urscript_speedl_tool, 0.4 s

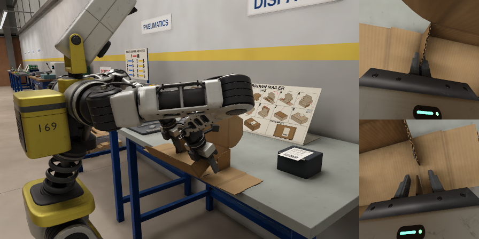R 105 400 917, 40 87 31, 62 0 -79, 45. L -12 405 1146, 30 93 22, 59 0 -81, 2. Base. Camera 431, 0 23 97, 100 2 0

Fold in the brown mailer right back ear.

speedl(in_tool([0.059, -0.002, 0.051, 0.00, 0.00, 0.00]), a=5) # right
rq_move(197) # right
speedl(in_tool([0.000, 0.000, 0.000, 0.00, 0.00, 0.00]), a=5) # left
rq_move(255) # left
set_base([0.000, 0.000, 0.000])
